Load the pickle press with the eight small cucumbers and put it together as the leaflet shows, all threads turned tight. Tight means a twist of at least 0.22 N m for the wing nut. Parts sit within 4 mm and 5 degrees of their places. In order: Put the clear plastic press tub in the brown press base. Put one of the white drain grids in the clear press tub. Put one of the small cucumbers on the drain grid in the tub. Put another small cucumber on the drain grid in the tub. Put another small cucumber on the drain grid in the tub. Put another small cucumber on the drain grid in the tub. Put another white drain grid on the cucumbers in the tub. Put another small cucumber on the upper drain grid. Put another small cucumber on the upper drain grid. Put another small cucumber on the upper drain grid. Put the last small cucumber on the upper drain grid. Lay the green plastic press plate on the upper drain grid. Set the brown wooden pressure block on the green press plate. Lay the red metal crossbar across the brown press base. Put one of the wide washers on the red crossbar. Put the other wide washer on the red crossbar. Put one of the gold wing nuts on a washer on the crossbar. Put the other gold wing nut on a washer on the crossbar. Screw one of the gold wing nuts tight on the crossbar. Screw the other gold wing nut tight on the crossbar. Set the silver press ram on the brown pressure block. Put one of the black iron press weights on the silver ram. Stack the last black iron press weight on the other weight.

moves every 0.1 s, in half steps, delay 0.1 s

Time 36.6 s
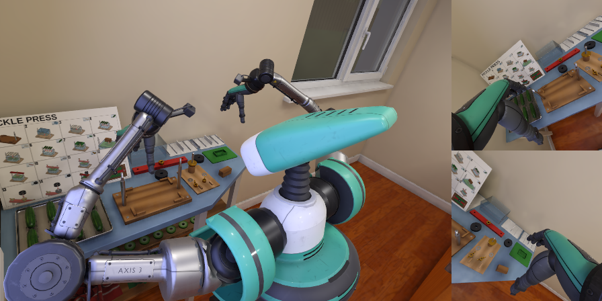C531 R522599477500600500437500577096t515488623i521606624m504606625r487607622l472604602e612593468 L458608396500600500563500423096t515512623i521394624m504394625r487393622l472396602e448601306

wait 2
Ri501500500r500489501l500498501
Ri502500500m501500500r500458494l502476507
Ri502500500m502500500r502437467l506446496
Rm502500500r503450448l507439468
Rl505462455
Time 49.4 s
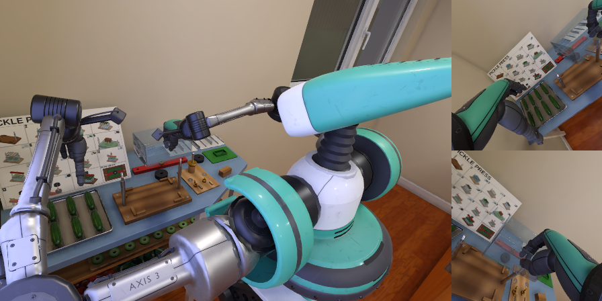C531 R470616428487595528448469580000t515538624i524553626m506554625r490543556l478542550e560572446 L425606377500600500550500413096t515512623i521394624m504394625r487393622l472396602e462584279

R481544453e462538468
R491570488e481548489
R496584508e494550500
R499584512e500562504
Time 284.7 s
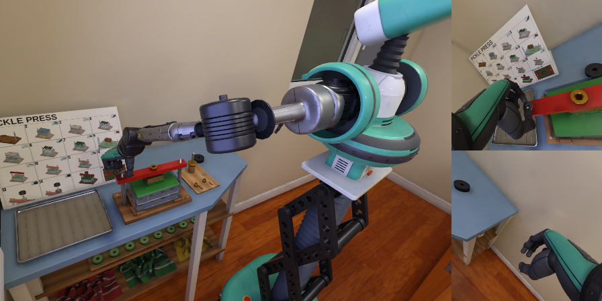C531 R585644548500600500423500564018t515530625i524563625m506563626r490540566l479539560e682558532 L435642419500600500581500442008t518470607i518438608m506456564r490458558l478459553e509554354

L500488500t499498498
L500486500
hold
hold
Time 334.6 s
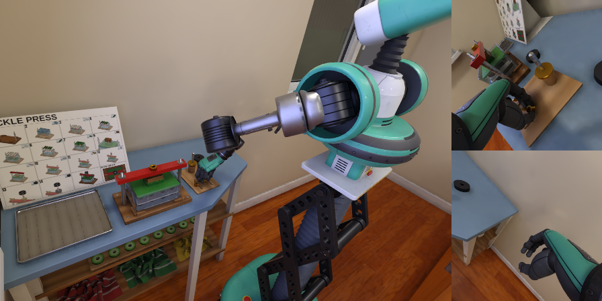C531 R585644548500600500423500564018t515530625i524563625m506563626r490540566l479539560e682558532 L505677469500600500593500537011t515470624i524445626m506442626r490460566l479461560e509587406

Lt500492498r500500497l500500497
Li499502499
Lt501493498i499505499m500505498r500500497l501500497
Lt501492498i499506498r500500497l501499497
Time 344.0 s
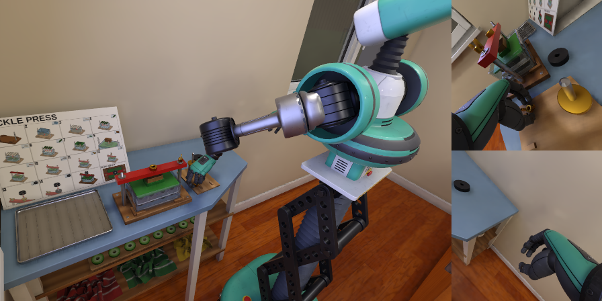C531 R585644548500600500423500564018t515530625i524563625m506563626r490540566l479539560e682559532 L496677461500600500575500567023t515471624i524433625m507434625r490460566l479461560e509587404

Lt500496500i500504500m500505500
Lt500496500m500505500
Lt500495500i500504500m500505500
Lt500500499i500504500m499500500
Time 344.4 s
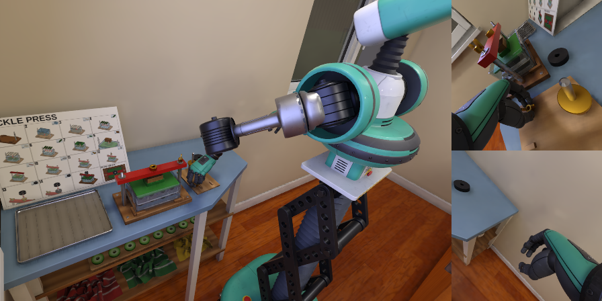C531 R585644548500600500423500564018t515530625i524563625m506563626r490540566l479539560e682559532 L496677461500600500575500567013t515467625i524438625m507440626r490460566l479461560e509587404

Lm500499500
Lt500501499i500504500
Lt500501500i500504500
Li500504500
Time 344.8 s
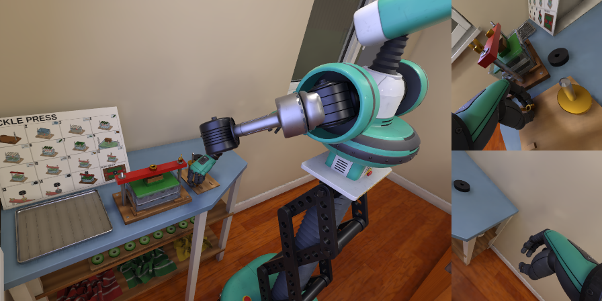C531 R585644548500600500423500564018t515530625i524563625m506563626r490540566l479539560e682559532 L496677461500600500575500567012t515468624i524442625m506439626r490460566l479461560e509587404

Lt500501500i500505500
Li500502500m500501499
Lt501495499m500503499r500500499l500500499
Lt501492499i499500499m500503499r500500497l501500497
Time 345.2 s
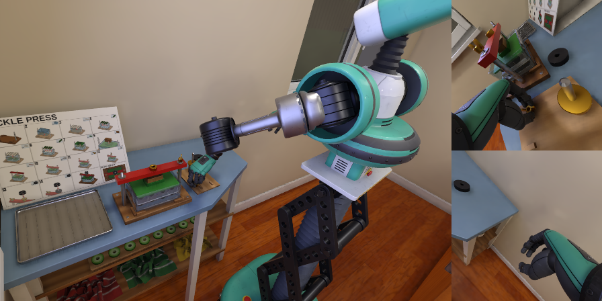C531 R585644548500600500423500564018t515530625i524563625m506563626r490540566l479539560e682559532 L496677461500600500575500567012t515470624i524445626m507439625r490460566l479461560e509587404

Lt501493499
Li499503499m500503499r500500497l501500497
Lt500494498i499505498m499504498r500500497l500500498
Lt500492497l500500498
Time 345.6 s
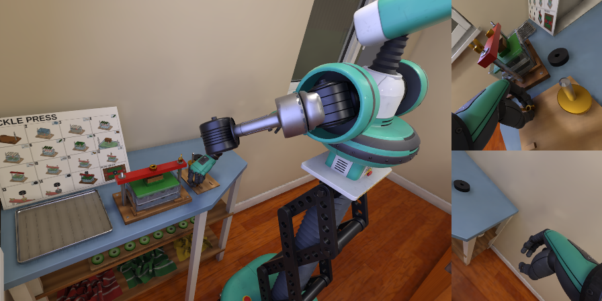C531 R585644548500600500423500564018t515530625i524563625m506563626r490540566l479539560e682559532 L496677461500600500575500567009t515467624i523444625m506441625r490460562l479461556e509587404

Lr500500497l500499498
L500496500t501492498m500504499l501499498
L504478500r500499497l501499498
L506456502
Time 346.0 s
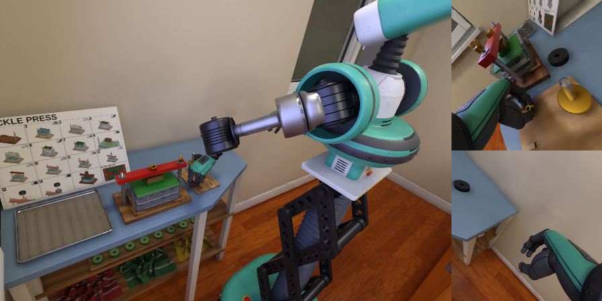C531 R585644548500600500423500564018t515530625i524563625m506563626r490540566l479539560e682559532 L496675461500600500575500567009t515467624i523445625m506441625r490460559l479460553e508587404

L510434501r500499498l500499498e483472487
L512420501e481466487
L512414501e483468487
L512414503t501490497i499505499m500505498r499499499l499499499e485470487
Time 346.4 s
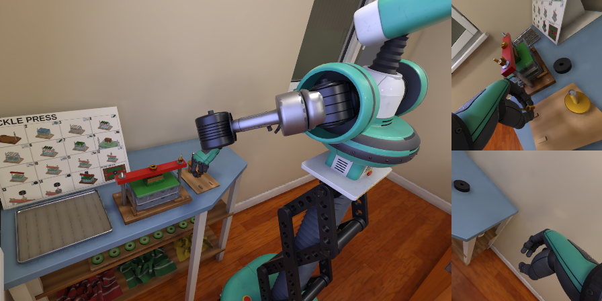C531 R585644548500600500423500564018t515530625i524563625m506563626r490540566l479539560e682558532 L499659461500600500575500567009t515467624i523445625m506441625r490459557l479459551e505580400

L512414501t501489497m500506498e485470487
L510416495t501488496i499506498
L503424482500506498500r500499499
L494436468500514500500m500506497
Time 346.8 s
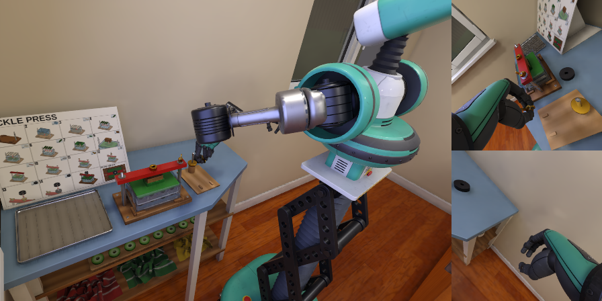C531 R585644548500600500423500564018t515530625i524563625m506563626r490540566l479539560e682559532 L500643461500600500575500566008t515466624i523445625m506441625r490458556l478458551e502575398

L485454455498524500500t501489497
L477470447498532500500
L471482440500536500500
L464488436500536500500
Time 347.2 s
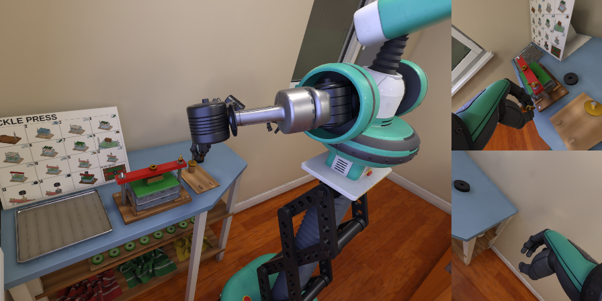C531 R585644548500600500423500564018t515530625i524563625m506563626r490540566l479539560e682559532 L497634451500600500587500550008t514466624i523446625m507441625r490457556l478458551e500568385

L452490435500536500500
L440492437500536500500
L425492442498532500500
L413492449498528500500
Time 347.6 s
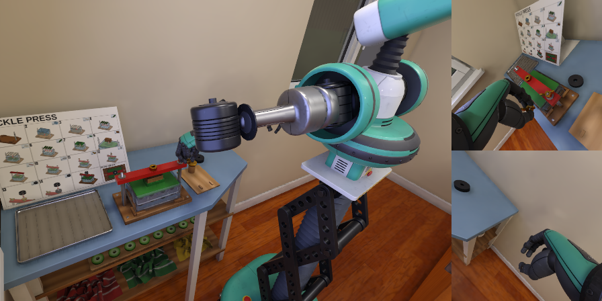C531 R585644548500600500423500564018t515530625i524563625m506563626r490540566l479539560e682559532 L483632436500600500597500523008t514466624i523446625m507441625r490457556l478458551e506558360

L405492455500526500500
L402494461500524500500
L402494463500522500500
L402494463502522500500
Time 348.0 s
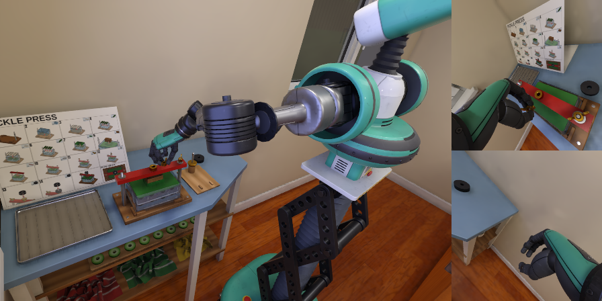C531 R585644548500600500423500564018t515530625i524563625m506563626r490540566l479539560e682559532 L465631428500600499600500506008t514466624i523446625m507441625r490457556l478458551e510553352

L402494463502522500500
L404496463500522500500
L410498465500522500500
L420502470500520502500
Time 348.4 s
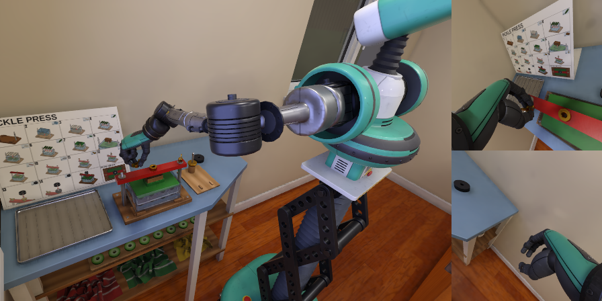C531 R585644548500600500423500564018t515530625i524563625m506563626r490540566l479539560e682559532 L442630419501600499599499487008t514466624i523446625m507441625r490457556l478458551e512552350

L447516483502512502500
L476530493
L494524498500500500500
Lt502492498i499503499m499505498
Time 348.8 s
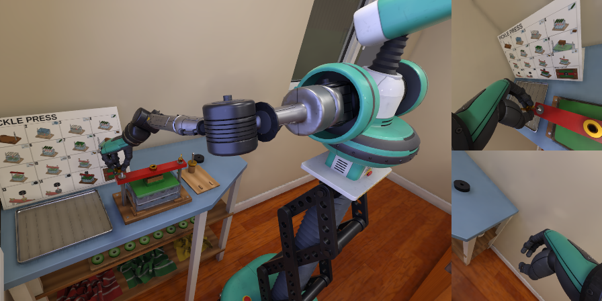C531 R585644548500600500423500564018t515530625i524563625m506563626r490540566l479539560e682559532 L434634416500600500598500482008t514466624i523446625m507441625r490457556l478458551e511553352

L500500502
hold
Lm500504498
hold
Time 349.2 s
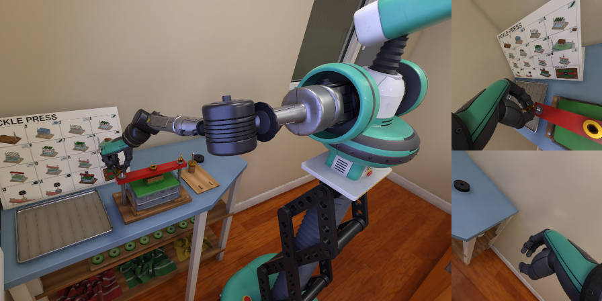C531 R585644548500600500423500564018t515530625i524563625m506563626r490540566l479539560e682559532 L434635417500600500598500482009t515467624i523445625m506442625r490457556l478458551e510553352

hold
L502500502
L502502506
L501504510
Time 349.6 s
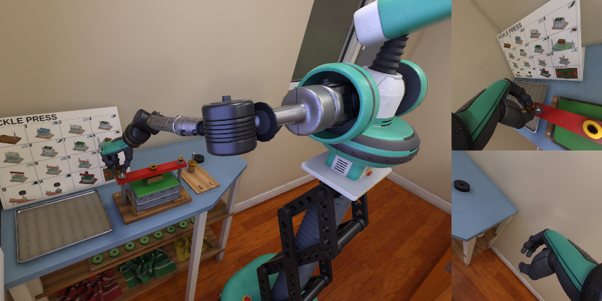C531 R585644548500600500423500564018t515530625i524563625m506563626r490540566l479539560e682559532 L434635417500600500598500482009t515467624i523445625m506441625r490457556l478458551e510553352

L501504512
L501504510t500492498
L500504506500502500500
L500506502
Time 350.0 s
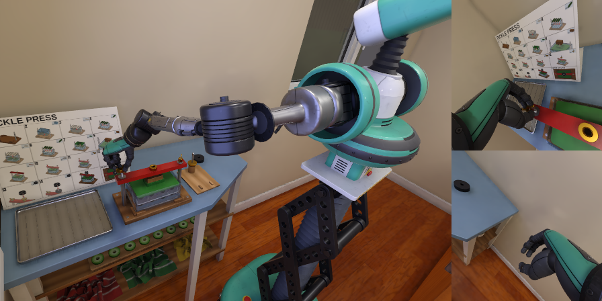C531 R585644548500600500423500564018t515530625i524563625m506563626r490540566l479539560e682559532 L434636419500600500598500482009t515467624i523445625m506441625r490457556l478458551e509554354

L500508500
L500510500
L502510500
L500500500t500490497
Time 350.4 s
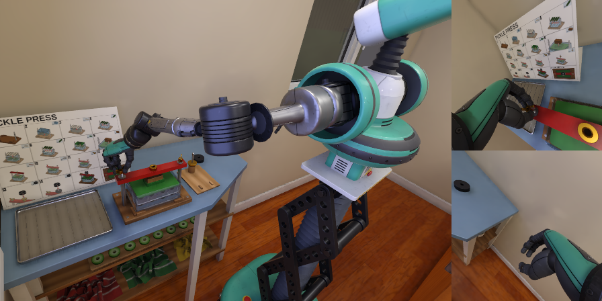C531 R585644548500600500423500564018t515530625i524563625m506563626r490540566l479539560e682559532 L434638419500600500598500481009t515467624i523445625m506441625r490457556l478458551e509555354

L500498500m500505498
hold
hold
hold
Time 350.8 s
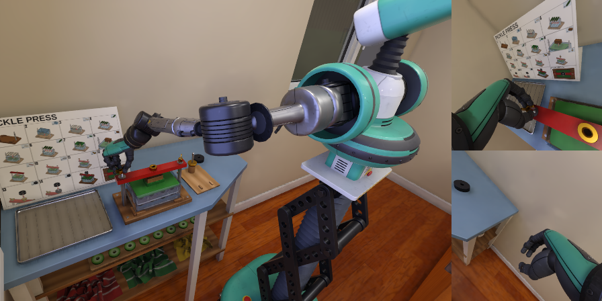C531 R585644548500600500423500564018t515530625i524563625m506563626r490540566l479539560e682559532 L434637419500600500598500481008t514466624i523445625m506441625r490457556l478458551e509555354

hold
Lt501492498i500503499m500505498
L500500498
L500500496
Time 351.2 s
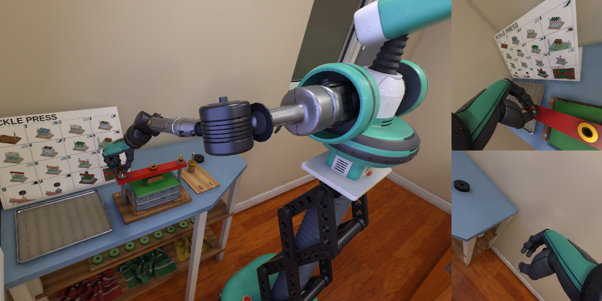C531 R585644548500600500423500564018t515530625i524563625m506563626r490540566l479539560e682559532 L434637419500600500598500481009t515467624i524445625m507441625r490457556l478458551e509555354

L502500496
L504502500
hold
L502502504
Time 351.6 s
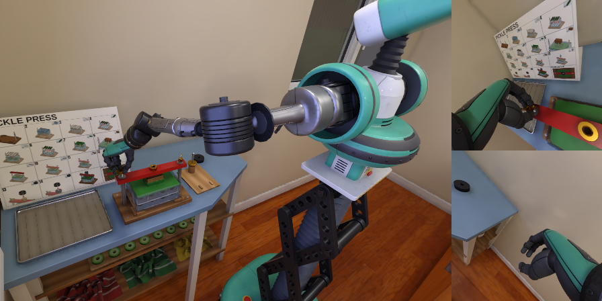C531 R585644548500600500423500564018t515530625i524563625m506563626r490540566l479539560e682559532 L435637419500600500598500481008t515467624i524445625m507441625r490457556l478458551e509555354

L500502504t500490497i499504499
L498502504
L496500500t500492498i499503499
L496500498
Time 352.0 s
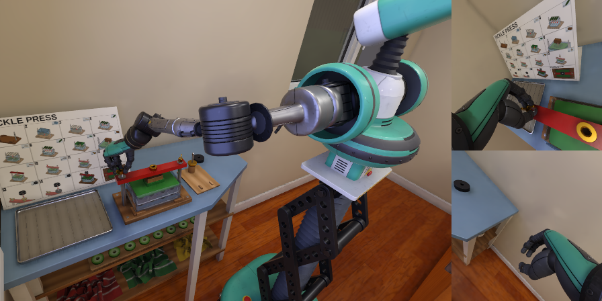C531 R585644548500600500423500564018t515530625i524563625m506563626r490540566l479539560e682559532 L435638420500600500598500481008t514467624i524445625m507441625r490457556l478458551e509555354

hold
L498500496t501490497
L500500496t501488496i499503499m499505498
L502500496t501487496i499504499
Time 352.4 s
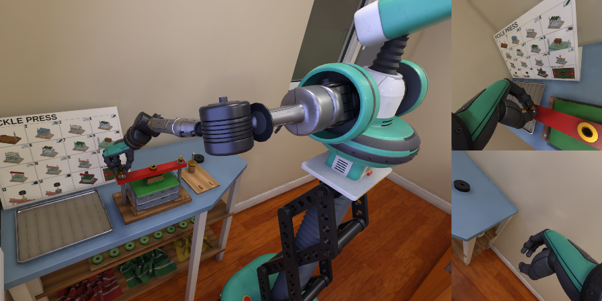C531 R585644548500600500423500564018t515530625i524563625m506563626r490540566l479539560e682559532 L434638419500600500598500481008t515467624i524445625m507441625r490457556l478458551e509555354

L500502498i499505498m499506497
L500504500
L500508500
L498510500t501489497
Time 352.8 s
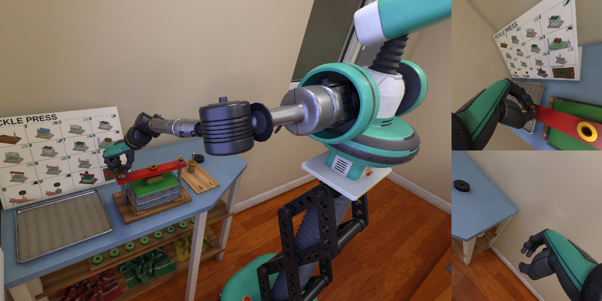C531 R585644548500600500423500564018t515530625i524563625m506563626r490540566l479539560e682559532 L435638419500600500598500481008t515466624i524445625m506442625r490457556l478458551e509555354

L498512500t500492498i499503499m500504499
Lt500491497m500504498
Lt500489496i499504498
Lt501487496m500504498
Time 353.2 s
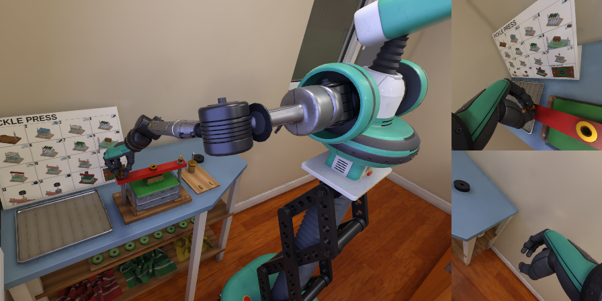C531 R585644548500600500423500564018t515530625i524563625m506563626r490540566l479539560e682559532 L435640419500600500598500481008t515467624i524445625m506442624r490457556l478458551e509556355

hold
Lt500491497i499503499m500503499
Lt500497499i500501500m500501500
Lt500501500i500499500m500499500
Lt500501500i500499500
Lt500502500i500498500m500498500
Lt500502500i500497500m500497500
Lt500504500i500496500m500496500
hold
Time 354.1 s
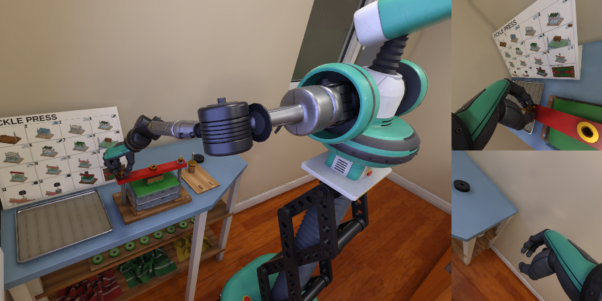C531 R585644548500600500423500564018t515530625i524563625m506563626r490540566l479539560e682559532 L434640419500600500598500481015t515470624i524442625m506439624r490457556l478458551e509556355

Lt500501500i500494500m500498500r500501502l501501502
Lt500499500m500498501r500501504l500501503
L500498500i500496500m500498501r500503505l501502506
L500488500r500501506l500501504
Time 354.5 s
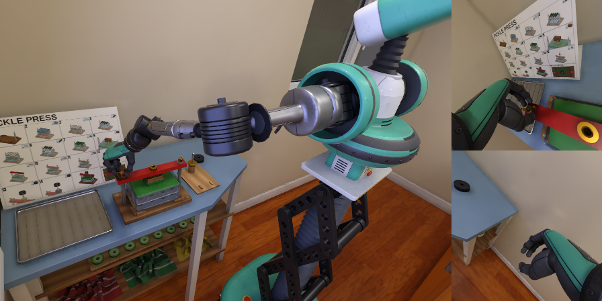C531 R585644548500600500423500564018t515530625i524563625m506563626r490540566l479539560e682559532 L434640419500600500598500481021t515472624i524437625m506437624r490458558l478459552e509556355

L500474500r500500504
L502460500r500499503l500500502
L502452500r500500502
L500458500m501499500r500500502
